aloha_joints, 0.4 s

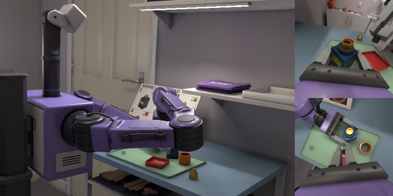R joints 99 57 94 120 -70 -81 -132, 502 -117 120, 39 34 -86, 65 -76 0, 15. L joints 89 23 69 77 26 -39 78, 571 -105 46, 6 -98 -20, -100 -6 0, 70. Torso joints 566. Base. Camera -434 -1113 499, 63 76 -16, 77 -63 5
[1.555, 0.396, 1.202, 1.338, 0.453, -0.672, 1.369, 0.75, 1.724, 0.994, 1.641, 2.102, -1.214, -1.420, -2.299, 0.16, 0.566, 0.000, 0.000, 0.000]

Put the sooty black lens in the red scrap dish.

[1.554, 0.394, 1.200, 1.337, 0.452, -0.672, 1.369, 0.64, 1.576, 1.179, 1.636, 2.296, -1.291, -1.292, -2.521, 0.13, 0.567, 0.000, 0.000, 0.000]
